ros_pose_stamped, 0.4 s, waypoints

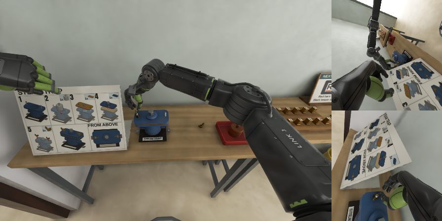R 557 121 159, -1 0 -100, 51 86 -1, 12, tips 15 34 123, 24 61 125, 6 61 124, -10 40 65, -21 39 59. L 423 325 345, 58 1 -81, -1 100 0, 20, tips 15 -22 125, 15 -71 125, 7 -44 74, -10 -40 66, -22 -39 59. Base. Head -2 43. Camera 106 0 558, 73 -3 -68, -4 -100 0
right_pose: {position: {x: 0.5566, y: 0.1208, z: 0.1592}, orientation: {x: -0.266, y: -0.964, z: 0.004, w: 0.005}}
right_gripper: {position: 0.0124}
right_thumb: {thumb_x: 0.0155, thumb_y: 0.0336, thumb_z: 0.1230}
right_index: {index_x: 0.0235, index_y: 0.0613, index_z: 0.1246}
right_middle: {middle_x: 0.0057, middle_y: 0.0607, middle_z: 0.1240}
right_ring: {ring_x: -0.0097, ring_y: 0.0399, ring_z: 0.0653}
right_little: {little_x: -0.0214, little_y: 0.0389, little_z: 0.0591}
left_pose: {position: {x: 0.4227, y: 0.3250, z: 0.3448}, orientation: {x: -0.005, y: 0.952, z: 0.002, w: 0.307}}
left_gripper: {position: 0.0199}
left_thumb: {thumb_x: 0.0150, thumb_y: -0.0223, thumb_z: 0.1247}
left_index: {index_x: 0.0151, index_y: -0.0708, index_z: 0.1253}
left_middle: {middle_x: 0.0066, middle_y: -0.0436, middle_z: 0.0741}
left_ring: {ring_x: -0.0102, ring_y: -0.0399, ring_z: 0.0663}
left_little: {little_x: -0.0215, little_y: -0.0389, little_z: 0.0594}
base: {forward: 0.0000, left: 0.0000, turn_left: 0.000}
head: {pan: -0.035, tilt: 0.752}

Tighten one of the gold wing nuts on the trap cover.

right_pose: {position: {x: 0.5377, y: 0.1174, z: 0.1589}, orientation: {x: 0.044, y: -0.999, z: -0.004, w: 0.007}}
right_gripper: {position: 0.0149}
right_thumb: {thumb_x: 0.0153, thumb_y: 0.0311, thumb_z: 0.1247}
right_index: {index_x: 0.0238, index_y: 0.0621, index_z: 0.1261}
right_middle: {middle_x: 0.0060, middle_y: 0.0628, middle_z: 0.1256}
right_ring: {ring_x: -0.0097, ring_y: 0.0400, ring_z: 0.0666}
right_little: {little_x: -0.0213, little_y: 0.0390, little_z: 0.0595}
left_pose: {position: {x: 0.4228, y: 0.3249, z: 0.3451}, orientation: {x: -0.005, y: 0.952, z: 0.002, w: 0.307}}
left_gripper: {position: 0.0197}
left_index: {index_x: 0.0155, index_y: -0.0710, index_z: 0.1252}
left_middle: {middle_x: 0.0066, middle_y: -0.0437, middle_z: 0.0743}
left_ring: {ring_x: -0.0103, ring_y: -0.0399, ring_z: 0.0665}
left_little: {little_x: -0.0215, little_y: -0.0393, little_z: 0.0594}
base: {forward: -0.0001, left: 0.0000, turn_left: 0.000}
head: {pan: -0.036, tilt: 0.751}
